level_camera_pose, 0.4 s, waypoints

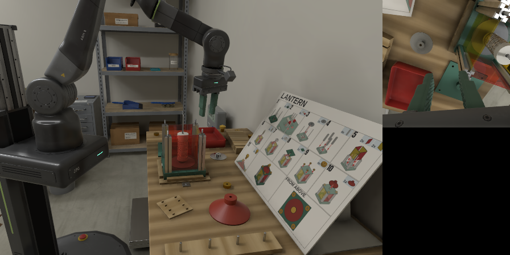R 60 215 800, -6 99 12, -79 3 -61, 34. Base. Camera 406, 1 32 95, 100 -3 0
R515554450494599512421503439034 B500500500

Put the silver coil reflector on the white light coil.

R529579463500600500443500418034
